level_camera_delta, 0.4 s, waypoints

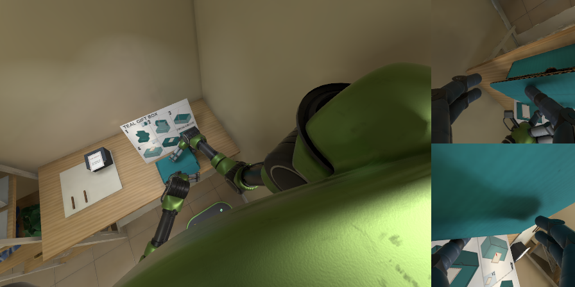R -252 889 385, -62 69 -37, -14 -56 -82, 90, tips 0 -54 146, 12 53 147, -12 53 146. L -134 816 232, 35 82 44, -94 31 17, 61, tips 0 40 146, 12 -38 147, -12 -38 146. Base. Camera 1810, 0 89 46, 100 0 0

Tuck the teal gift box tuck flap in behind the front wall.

R514511495523474514501t500500500i500500500m500500500 L507565487501500500499t500500500i500500500m500500500 B500500500
